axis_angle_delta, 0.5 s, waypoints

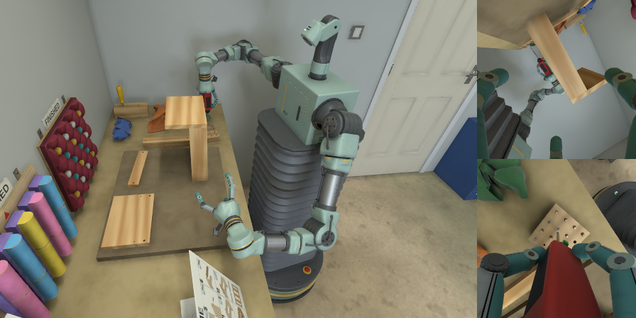R 330 -468 188, -5 -3 -100, -19 98 -2, 38, tips 0 -23 146, 26 15 146, -25 13 146. L 446 144 171, 4 -100 -3, 100 4 1, 128, tips 0 72 146, 62 -36 147, -62 -37 147. Base. Camera 653 827 900, -30 -72 -63, -94 33 6

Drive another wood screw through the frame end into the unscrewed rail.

right position: 0.0 0.0 0.1; gripper: 2.3; thumb: 0.0 3.7 -2.4; index: -4.5 -2.6 -3.6; middle: 4.3 -2.4 -3.5
left position: 0.0 0.1 0.0; rotation: -0.92 0.38 -0.05 0.4; gripper: 12.9; index: 0.1 -0.1 0.0; middle: 0.0 0.0 0.0
base: 0.0 0.0 0.0
